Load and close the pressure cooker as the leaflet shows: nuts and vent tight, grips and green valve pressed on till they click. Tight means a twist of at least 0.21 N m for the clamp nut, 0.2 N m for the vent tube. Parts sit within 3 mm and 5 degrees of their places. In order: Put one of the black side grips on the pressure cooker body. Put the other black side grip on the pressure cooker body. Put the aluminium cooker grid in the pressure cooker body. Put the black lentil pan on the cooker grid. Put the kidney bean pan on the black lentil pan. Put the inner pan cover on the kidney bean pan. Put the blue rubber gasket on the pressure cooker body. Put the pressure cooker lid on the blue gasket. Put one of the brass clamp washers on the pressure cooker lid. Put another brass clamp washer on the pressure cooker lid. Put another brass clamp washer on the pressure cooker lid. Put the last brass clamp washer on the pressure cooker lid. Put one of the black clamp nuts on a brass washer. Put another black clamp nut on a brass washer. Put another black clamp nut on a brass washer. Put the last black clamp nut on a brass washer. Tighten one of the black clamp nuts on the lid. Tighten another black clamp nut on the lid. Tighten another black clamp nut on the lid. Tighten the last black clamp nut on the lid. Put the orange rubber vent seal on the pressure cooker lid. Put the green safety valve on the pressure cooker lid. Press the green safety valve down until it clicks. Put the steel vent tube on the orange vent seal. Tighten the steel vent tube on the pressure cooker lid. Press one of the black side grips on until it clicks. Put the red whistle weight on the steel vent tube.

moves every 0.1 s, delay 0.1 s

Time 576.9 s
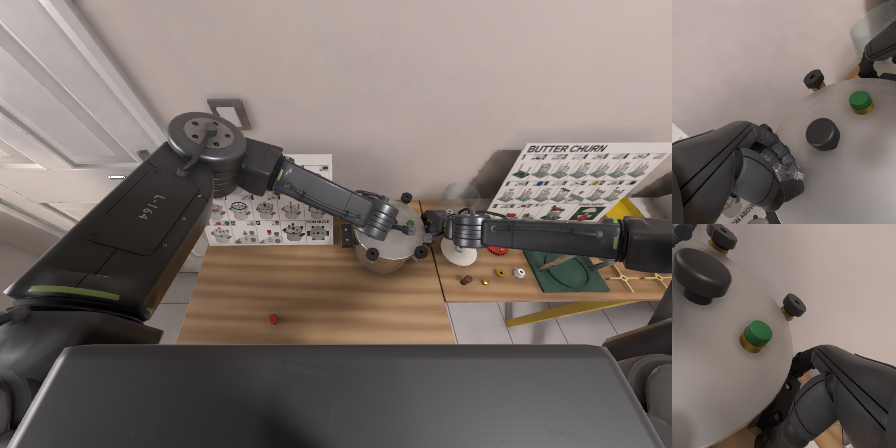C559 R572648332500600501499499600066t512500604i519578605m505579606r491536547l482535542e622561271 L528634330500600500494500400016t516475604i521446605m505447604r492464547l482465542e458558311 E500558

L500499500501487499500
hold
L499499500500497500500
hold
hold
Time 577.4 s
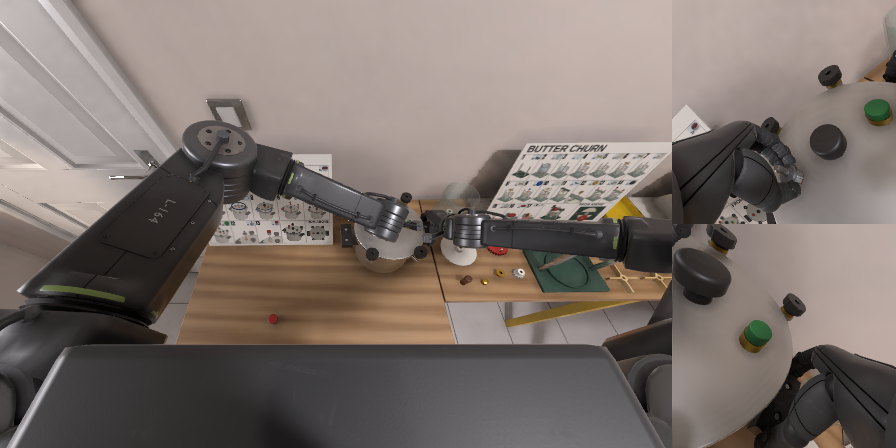C559 R572648332500600501499499600066t512500604i519578605m505579606r491536547l482535542e622561271 L528634330500600500511500401016t512475604i521447605m506446605r492464547l482465542e460560311 E500558

hold
Lt500481493i498509497m499508496
Lt501500500i500501500m500501500
Lt500501500i500499500m500499500
Lt500501500i500498500m501498500
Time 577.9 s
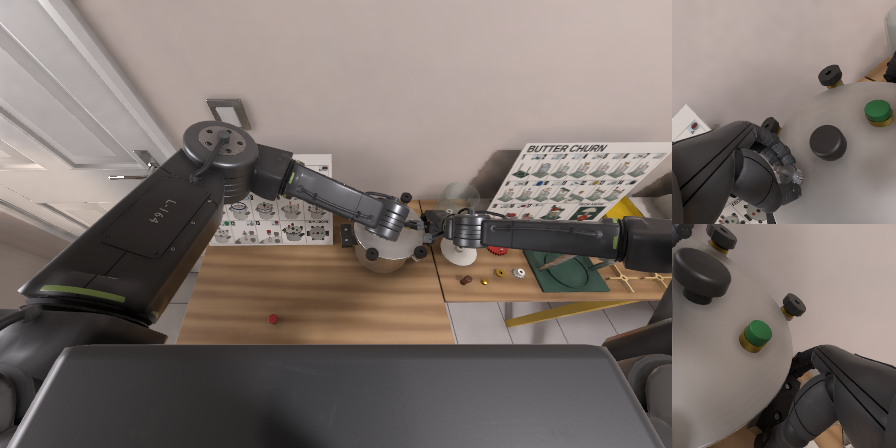C559 R572648332500600500499500600066t512500604i519578605m505578606r491536547l482535542e622561271 L528634330500600500511500401019t512477604i521446605m505446605r492464547l482465542e460560311 E500558

Lt500501500i500498500m500497500
Lt500501499i500497500m500497500
Lt500508499i500493500m500493500r500501503l500501503
Lt500507500i499495500m500495500l500501502
Lt500504500r500502506l501502505
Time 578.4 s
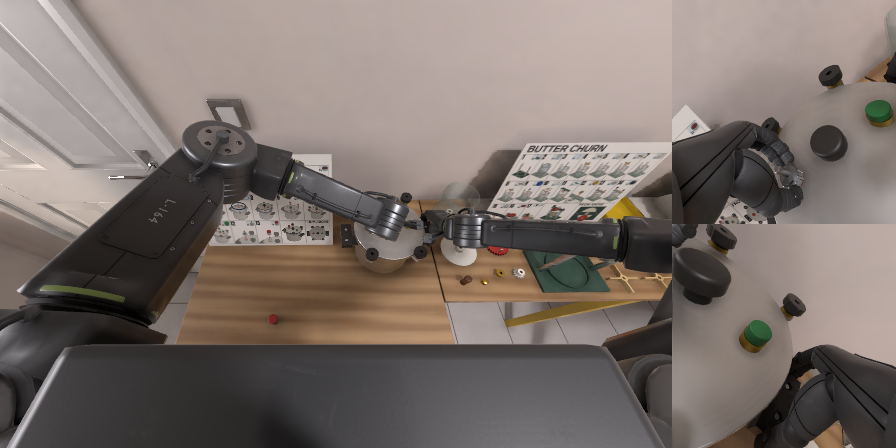C559 R572648332500600501499499600066t512500604i519578605m505578606r491536547l482535542e622561271 L528634330500600500511500401030t512482604i521440605m506440605r492465548l481466544e460560311 E500558

Lr500501504l500501502
Lt501499500i500499500r500500502
Lr500500502l500500501
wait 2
L500500498500501500500i500499500r500500502l501500503
L500500498500502500500t500492499i499503500m499504499r500500501l501500502
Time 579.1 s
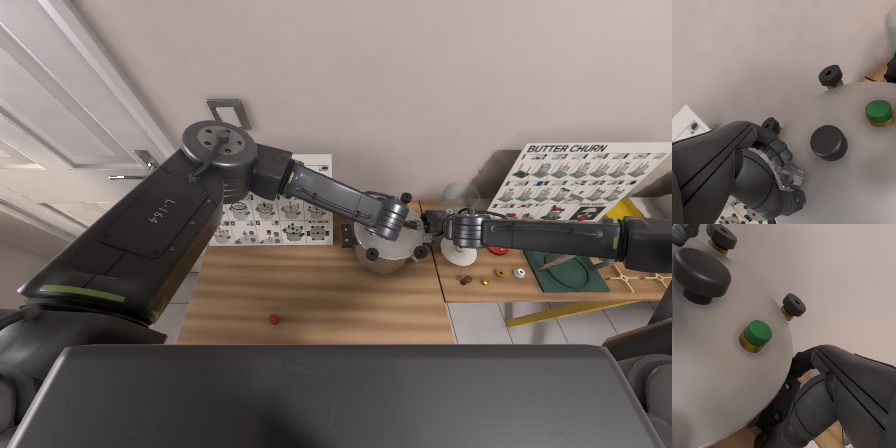C559 R572648331500600501499499600066t512500604i519578605m505578606r491536547l482535542e622561271 L528634330500600500511500401033t513484604i520438605m506438605r492466554l482467548e460560311 E500558

Lt500499500i500501500m500501500r500500501
Lt500495501i500506501m500506501
Lt500491501i500511501m500510501
Rt505536496m499483498 Li500511500m500510500
L499499499t501487496i499506498m500506497r500500499
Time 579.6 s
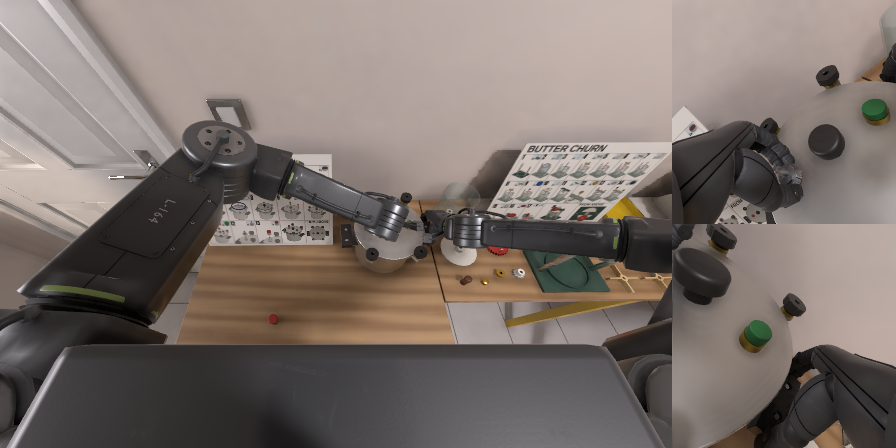C559 R572648331500600501499499600066t512500604i519578605m505578606r491536547l482535542e622561271 L528634330500600500509500400019t513476605i520445606m505445606r492466555l483467550e460560311 E500558

Lt503474488i498510495m499512493r500500497l500500498
Lt503470485i497512494m499513492
Lt502476490i498511496m499511495l500500498
Lt502477490m500511495r500500498l500500498
Lr500500498
Lr500500498l500500498
hold
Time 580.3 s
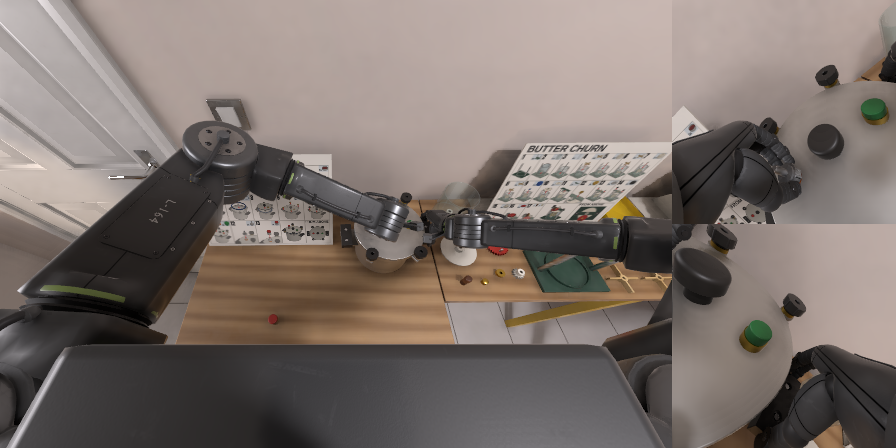C559 R572648331500600501499499600066t512500604i519578605m504578606r491536547l482535542e622560271 L528634329500600500509500400016t513474604i520446605m505445605r492466551l482467546e460560311 E500558

Lr500500498l500499498
hold
L499498499500504499500
L499498499501511499500r499499498l500499499e494493502
L499498499501517500500
L499498499500520500500t502475489i498512496m500512495l500499499e491488502
L499498499500518500500t502472487i498514495m500513494r500499499
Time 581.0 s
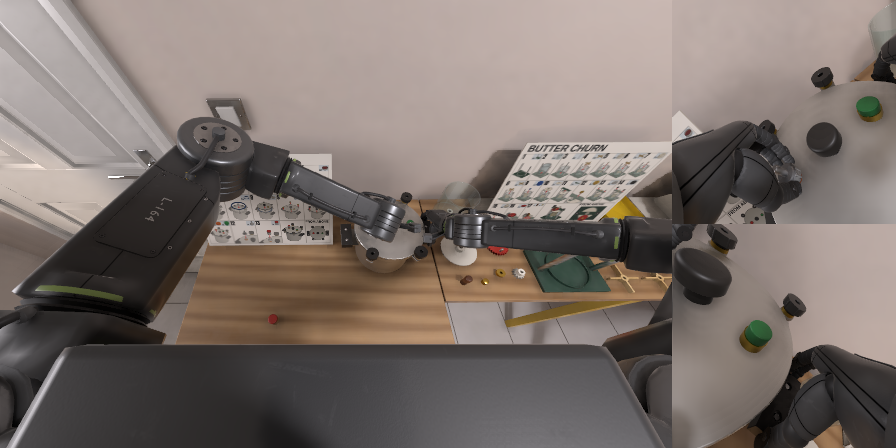C559 R572647332500600501499499600066t512500604i519578605m504578606r491536547l482535542e622560271 L528634329500600500501500400016t514474604i520446605m505446605r491466548l482465543e459558311 E500558

Lt501469484i498516494m500515493
Lt501467482i498517493m500516492r500499499
Lt500468483
L499498499500501500500t499468483r500499500
hold
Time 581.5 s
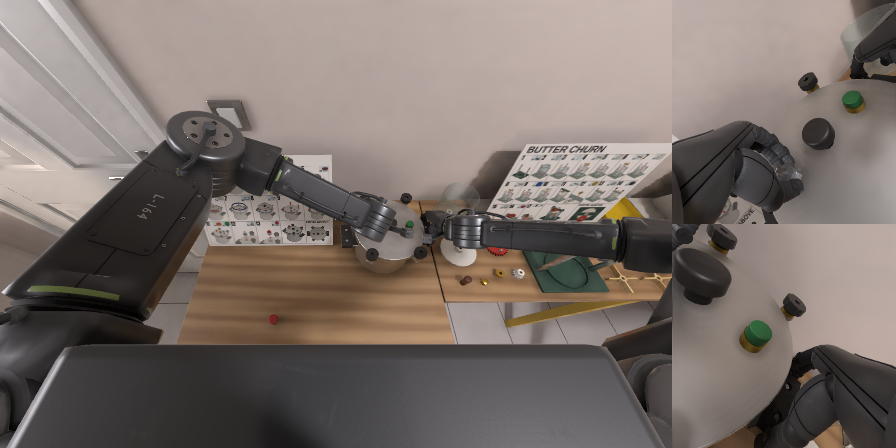C559 R572649331500600500499500600066t512500604i519578605m504578606r491536547l482535542e622561271 L528635329500600500485500401016t516474604i520446605m506446605r492464547l482465543e456557311 E500558

hold
L499498499500505500500
L499498499500510500500
L499498499500514500500
L499498499500515500500
L499498499500512499500t497468483i498515494e489500501
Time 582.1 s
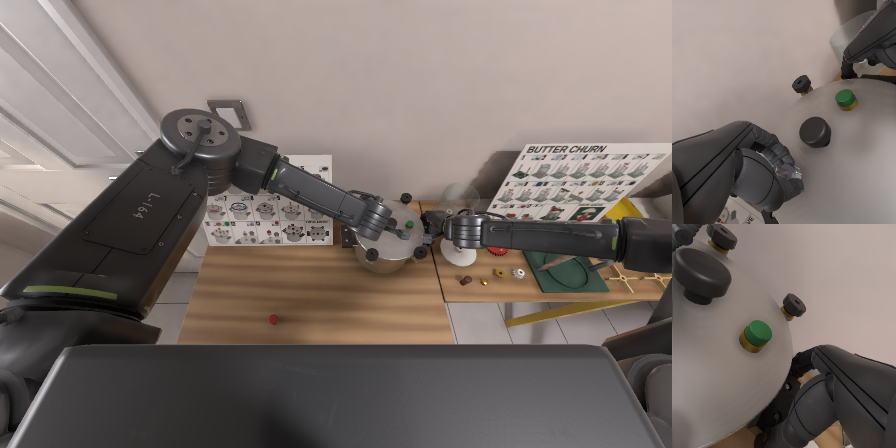C559 R572649331500600500499500600066t512500604i519578605m504578606r491536547l482535542e622561271 L528635329500600500475500403015t517474604i520446605m506446605r492464547l482465543e455557311 E500558

hold
hold
L499498499500501500500
hold
Lt495468483i498514495
L499498499500504500500
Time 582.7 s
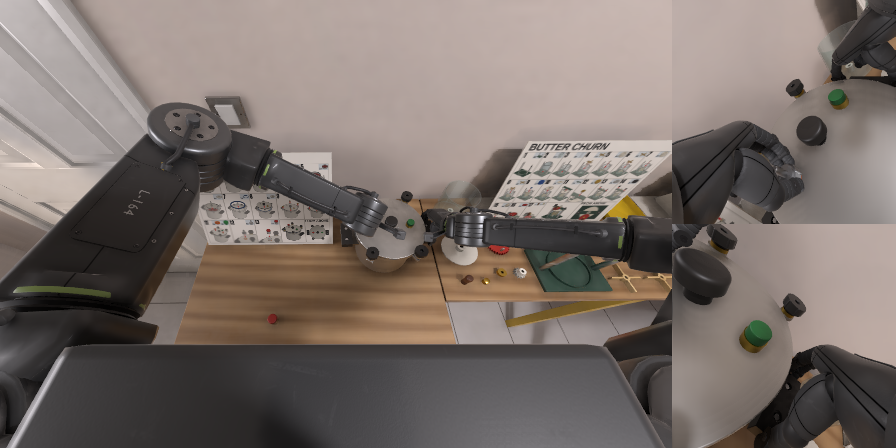C559 R572646331500600500499500600066t512500604i519578605m504578606r491536547l482535542e622560270 L528633329500600500468500405015t517474604i520447604m506446605r492464547l482465543e452555312 E500558

L499498499500511500500e489505500
L499498499500514500500
Rt504536496m501483498 L499498499500512499500t493468483e486509499
hold
hold
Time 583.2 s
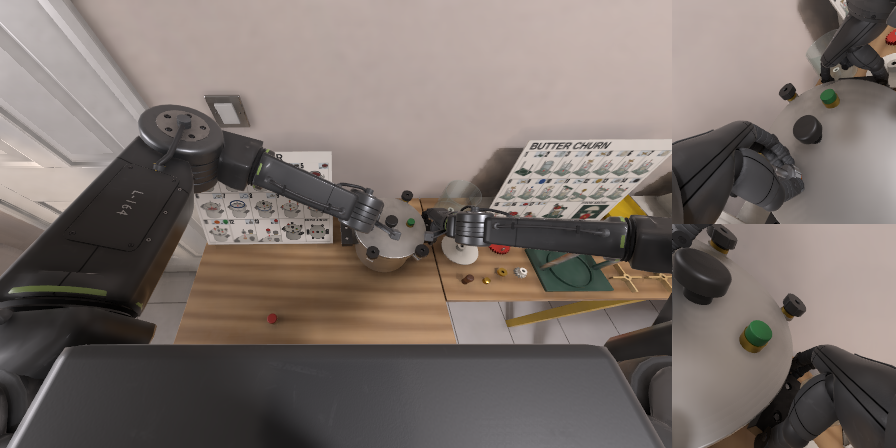C559 R572646331500600500499500600066t512500604i519578605m505578606r491536547l482535542e623560270 L528632329500600500457500410015t517474604i519447604m506446605r492464547l482465543e449556312 E500558

hold
hold
Lt492468482i499513495
hold
L498498499
L498497499
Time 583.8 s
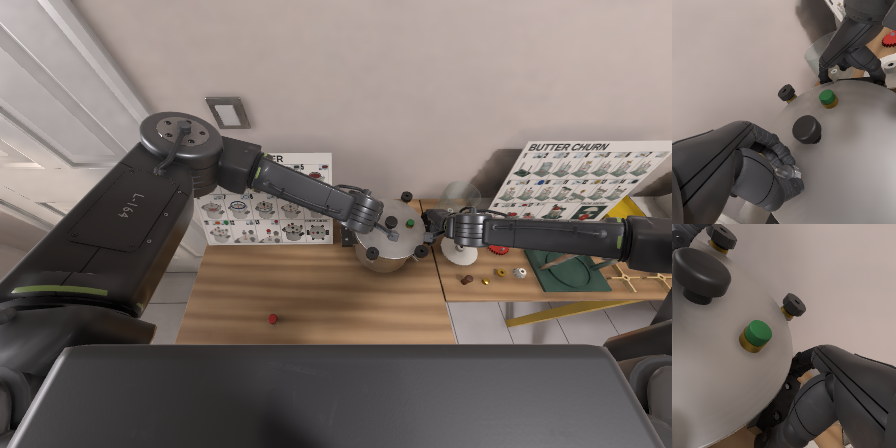C559 R572647331500600500499500600066t512500604i519578605m505578606r491536547l482535542e622560270 L528633329500600500456500410015t517474604i521447604m506446605r492464547l482465543e448558312 E500558

Lt491468483i498511496
hold
hold
L498497500500493500500
L498497500500486500500
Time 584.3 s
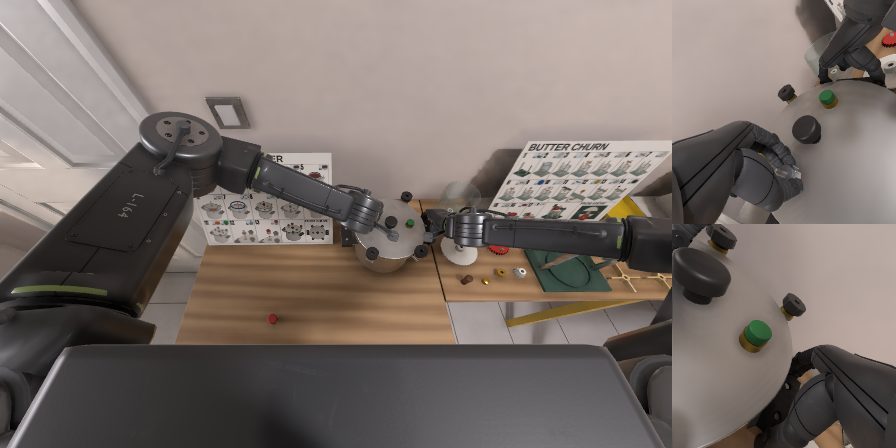C559 R572647331500600500499499600066t512500604i520578605m505578606r491536547l482535542e622560270 L528633329500600500456500410015t516473604i521447604m506445605r492464547l482465543e448557312 E500558

L498497500500481500500
L498498500500481500500e514503500
L498498500501486500500
hold
hold
